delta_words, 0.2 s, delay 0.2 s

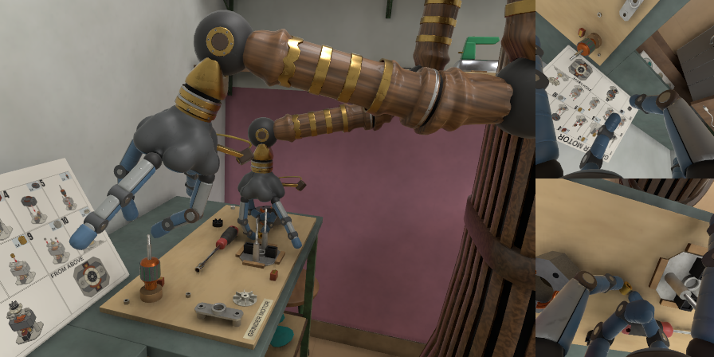R -5 441 1002, 0 100 0, -74 0 -67, 20, tips 0 -17 177, 146 0 157, 0 23 178, 26 0 114. L -177 224 544, -42 91 2, 87 41 -27, 28, tips 0 24 179, 146 0 158, 0 -24 179, -146 0 158. Base. Camera 471, 1 27 96, 100 -4 0

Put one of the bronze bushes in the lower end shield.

R right 0 close 20t500511497i500500500m500497500r500500500 L right 0 close 1t500500500i500500500m500500500r500500500 B500500500
